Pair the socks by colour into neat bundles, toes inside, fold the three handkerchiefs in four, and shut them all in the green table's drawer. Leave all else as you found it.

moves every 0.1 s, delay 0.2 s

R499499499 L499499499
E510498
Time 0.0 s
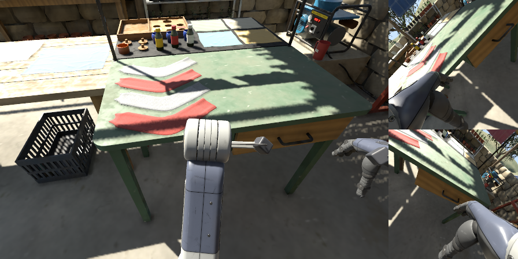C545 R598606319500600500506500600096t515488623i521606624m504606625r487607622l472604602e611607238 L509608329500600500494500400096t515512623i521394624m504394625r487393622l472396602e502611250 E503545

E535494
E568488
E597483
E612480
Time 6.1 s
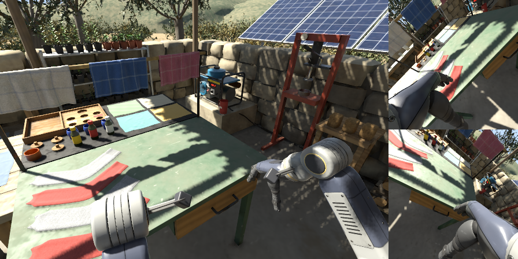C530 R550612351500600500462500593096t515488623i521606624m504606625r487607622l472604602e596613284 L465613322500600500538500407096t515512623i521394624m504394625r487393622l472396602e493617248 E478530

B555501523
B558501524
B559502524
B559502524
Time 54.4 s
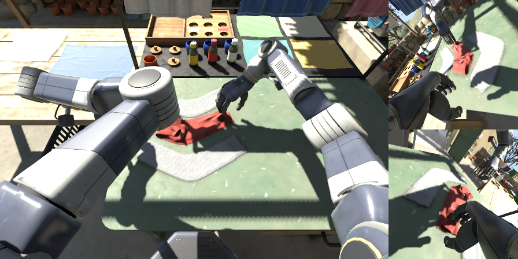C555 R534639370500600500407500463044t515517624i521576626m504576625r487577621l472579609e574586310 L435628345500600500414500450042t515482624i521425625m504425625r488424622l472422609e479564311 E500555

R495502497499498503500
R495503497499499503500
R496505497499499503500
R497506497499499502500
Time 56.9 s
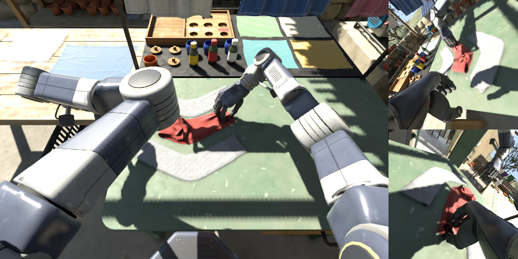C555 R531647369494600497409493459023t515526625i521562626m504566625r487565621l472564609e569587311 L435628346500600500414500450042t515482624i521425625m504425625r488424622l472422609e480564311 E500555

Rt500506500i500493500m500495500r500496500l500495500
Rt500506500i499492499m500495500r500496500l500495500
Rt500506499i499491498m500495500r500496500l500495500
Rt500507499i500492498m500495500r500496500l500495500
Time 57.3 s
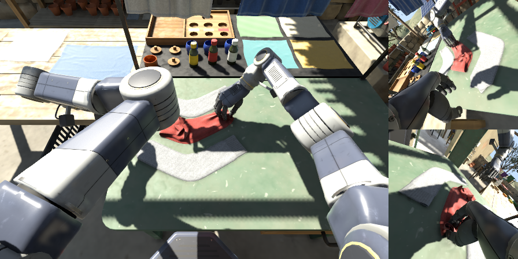C555 R531646369493600497409493459012t515532625i522556627m504561625r487560621l472558609e569587311 L435628346500600500414501450042t515482624i521425625m504425625r488424622l472422609e480564311 E500555

Rt500507499i500493498m500495500r500496500l501495500
Ri500498499m500495500r500496500l501495500
R502503498t501509497i499495498m500498499r500492500
Rt502522492i498487495m500495498r500492500
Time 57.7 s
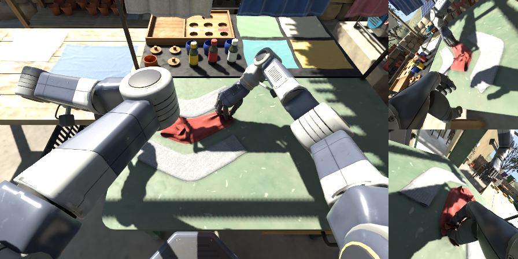C555 R531646369493600497409493459004t515535625i522551626m504556625r487555621l472551609e569587311 L435628346500600500414501450042t515482624i521425625m504425625r488424622l472422609e480564311 E500555

Rt504533484i497480491m500492496
Rt504536482i497478490m500491496
hold
hold
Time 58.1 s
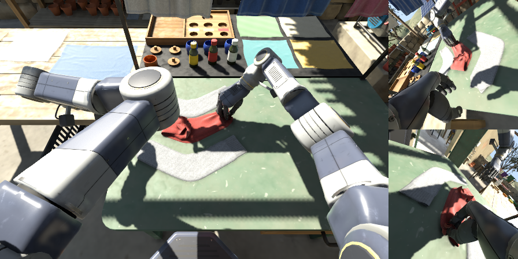C555 R531646369493600497409493459001t515537624i522551626m504554624r487548622l473549609e569587311 L435628346500600500414500450042t515482624i521425625m504425625r488424622l472422609e480564311 E500555

Ri496478489m501492496
Rt505536482m501491496
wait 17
R500497497
R498492497
R496487497
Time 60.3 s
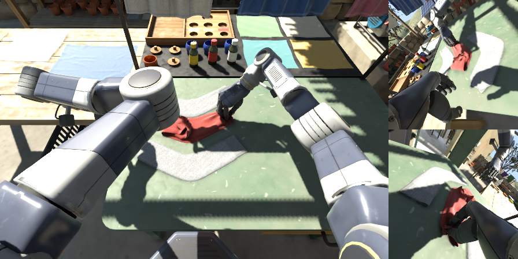C555 R531646369494600497409493459000t515538624i522552626m504554624r487547622l473549609e569587311 L435628346500600500414500450042t515482624i521425625m504425625r488424622l472422609e480564311 E500555

R494483496
R492482495e506496499
R490483494501501499500
R488483493501503499500
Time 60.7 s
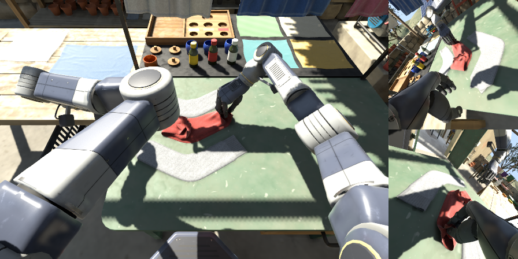C555 R528640368494600497409493459000t515538624i522552626m504554624r487547621l473549609e572587310 L435627345500600500414500450042t515482624i521425625m504425625r488424622l472422609e479564311 E500555

R486484493501505498500
R486486493501506498500
R485489492501506498500
R486491493501506498500
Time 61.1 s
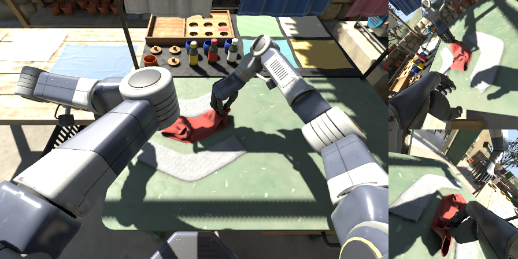C555 R523633366497600499406497465000t515538624i522552626m504554624r487547621l473549609e575589308 L435627345500600500414500450042t515482624i521425625m504425625r488424622l472422609e479564311 E500555

R489493494500505498500
R493496496500503499500
hold
hold
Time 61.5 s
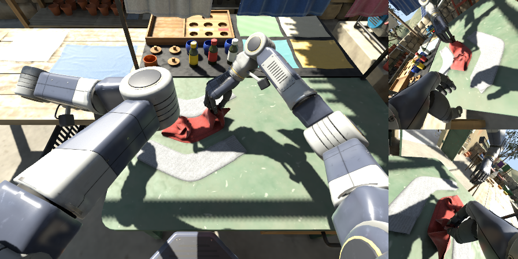C555 R518630364500600500404500472000t515538624i522552626m504554624r487547621l473549609e576590307 L435627345500600500414500450042t515482624i521425625m504425625r488424622l472422609e480564311 E500555

hold
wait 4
R500499499500500499500
hold
hold
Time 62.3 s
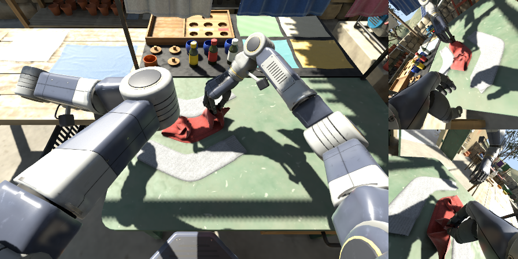C555 R518630364500600500404500472000t515538624i522552626m504554624r487547621l473549609e576590307 L435627345500600500414500450042t515482624i521425625m504425625r488424622l472422609e479564311 E500555

hold
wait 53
R496497497501501500500
R492494495501503499500
R489493494500504499500
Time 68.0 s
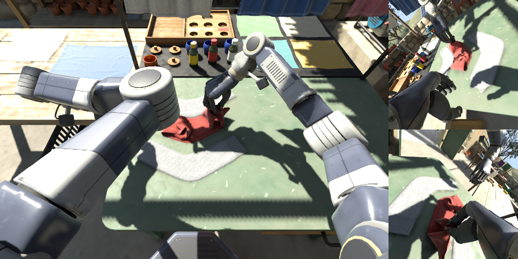C555 R517630363500600500404500473000t515538624i522552626m504554624r487547621l473549609e576590307 L435627345500600500414500450042t515482624i521425625m504425625r488424622l472422609e479564311 E500555

R487492493500504498500
R485492493501505498500
R484492493501506498500e499498502
R484494493500506498500e498497502
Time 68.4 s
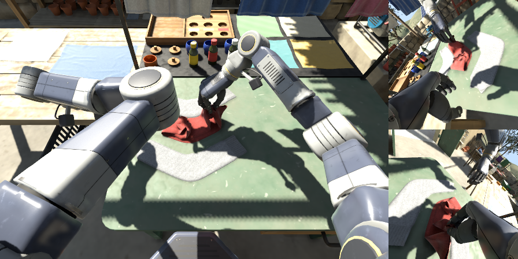C555 R512626361503600501402503479000t515538624i522552626m504554624r487547621l473549609e576591307 L435627345500600500414500450042t515482624i521425625m504425625r488424622l472422609e479564311 E500555

R483494494500506498500
R481497494500506497500
R481499494501507497500
R481500495501507497500
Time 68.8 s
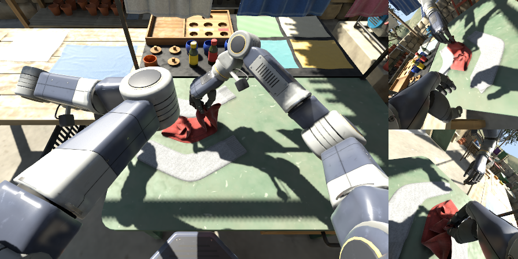C555 R504624359507600500401507489000t515538624i522552626m504554624r487547621l473549609e574590308 L435627345500600500414500450042t515482624i521425625m504425625r488424622l472422609e479564311 E500555

R481501495500507497500
R480503495500507496500
R481504496501507496500
R481504497501507496500
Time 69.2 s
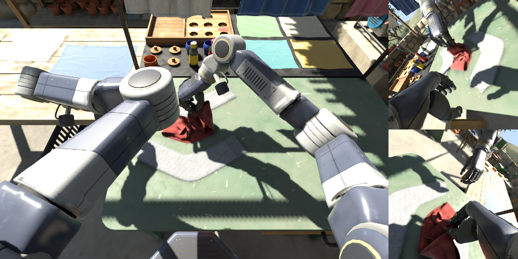C555 R496625357513599500401513500000t515538624i522552626m504554624r487547621l473549609e570590310 L435628345500600500414500450042t515482624i521425625m504425625r488424622l472422609e480564311 E500555

R482504498500506497500
R484505499500506497500e487494506
R485507499500506496500
R485509499500505497500
